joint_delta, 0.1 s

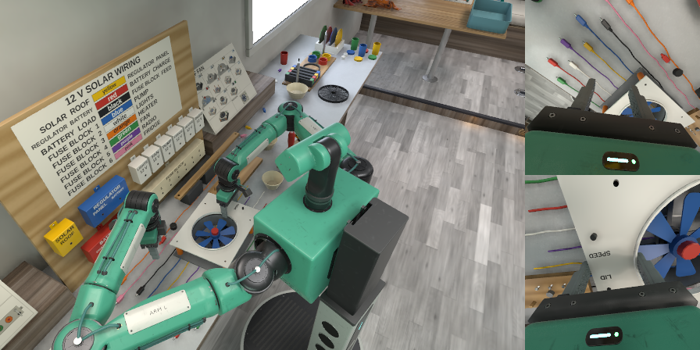R joints 90 21 -96 116 87 -84 -103, 440 -4 85, 1 0 -100, -32 95 0, 75. L joints 115 74 -101 131 103 -95 -74, 408 336 208, 0 0 -100, 76 -65 -1, 56. Torso joints 590. Base. Camera -267 577 1160, 48 -52 -70, -73 -68 1

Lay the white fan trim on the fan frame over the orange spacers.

R492502496499492507498490 B500500500
